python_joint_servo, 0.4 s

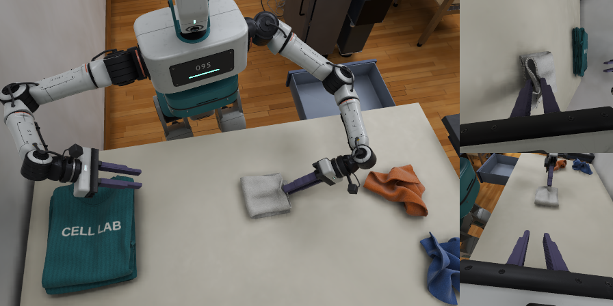R joints 131 92 -119 108 -43 78 -63, 384 -294 993, 14 75 -64, 98 -18 0, 32. L joints 59 43 -56 67 -58 82 5, 525 159 845, -10 -83 -55, -9 -55 83, 20. Torso joints 276. Base. Camera 830 -144 1871, -44 14 -89, 34 94 -2
right.servo_j([2.287, 1.606, -2.076, 1.881, -0.756, 1.365, -1.103])
right.gripper.move(0.032)
left.servo_j([1.034, 0.759, -0.985, 1.174, -1.020, 1.439, 0.095])
left.gripper.move(0.020)
torso.move(0.276)
base.move(0.000, 0.000, 0.000)

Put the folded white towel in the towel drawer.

left.servo_j([1.110, 0.793, -1.026, 1.211, -1.116, 1.467, 0.151])
